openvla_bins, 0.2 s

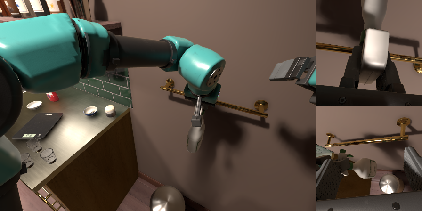R 307 -52 314, 5 -14 99, 92 39 1, 94. L 152 -10 506, 26 41 87, -87 -29 40, 24. Camera 607, 0 -81 -59

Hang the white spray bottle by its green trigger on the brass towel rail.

128 128 128 128 128 128 255 139 113 143 128 128 128 49
